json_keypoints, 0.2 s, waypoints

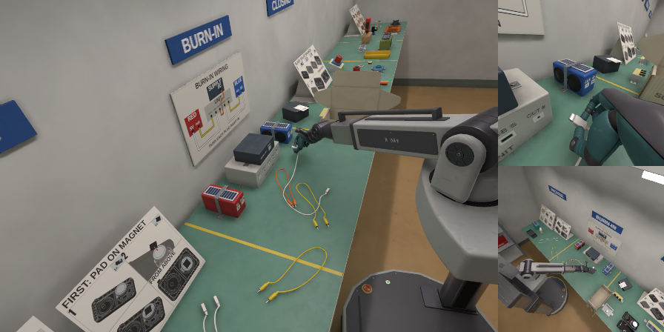R 552 -483 44, 53 9 -85, 16 -99 0, 0, tips 18 35 104, 19 60 104, 7 33 70, -8 29 64, -17 31 57. Base. Camera 373 633 785, 29 -76 -58, -96 -25 -15
{"arm": {"points": [488.8, -493.7, 145.8, 550.4, -473.3, 44.4, 553.7, -493.1, 44.4], "thumb": [18.0, 34.5, 104.4], "index": [18.9, 59.9, 104.4], "middle": [6.7, 32.7, 70.1], "ring": [-7.8, 28.9, 64.4], "little": [-16.9, 31.2, 57.0]}, "base": [0.0, 0.0, 0.000]}

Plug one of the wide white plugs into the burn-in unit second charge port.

{"arm": {"points": [489.0, -493.9, 171.0, 550.7, -473.4, 69.6, 554.0, -493.4, 69.7], "thumb": [18.2, 41.7, 100.5], "index": [20.5, 51.5, 100.0], "middle": [6.7, 32.7, 69.8], "ring": [-8.6, 29.4, 63.0], "little": [-16.0, 31.2, 58.6]}}
